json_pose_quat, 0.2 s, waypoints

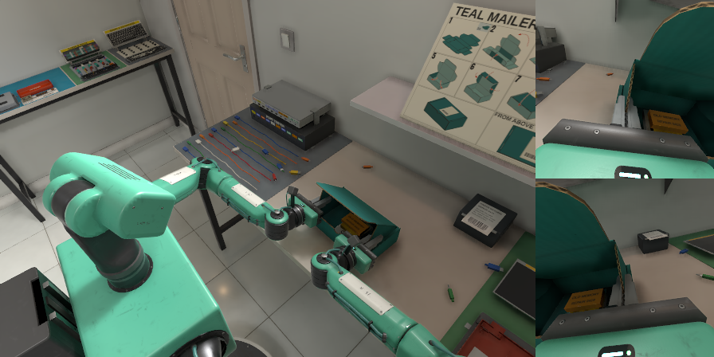R 636 -108 91, 98 0 -19, -1 -100 -1, 2. L 632 97 91, 98 2 -19, 3 -100 2, 2. Base. Camera 116 -423 895, 37 62 -69, 80 -59 -10
{"right": {"position": [0.636, -0.108, 0.091], "rotation": [0.003, -0.772, 0.007, -0.636], "gripper": 0.002}, "left": {"position": [0.632, 0.097, 0.091], "rotation": [0.001, -0.772, -0.016, -0.636], "gripper": 0.002}, "base": [0.000, 0.000, 0.000]}

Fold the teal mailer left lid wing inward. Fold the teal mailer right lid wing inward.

{"right": {"position": [0.636, -0.106, 0.089], "rotation": [0.002, -0.772, 0.000, -0.635], "gripper": 0.000}, "left": {"position": [0.632, 0.095, 0.090], "rotation": [0.002, -0.772, -0.009, -0.635], "gripper": 0.000}}
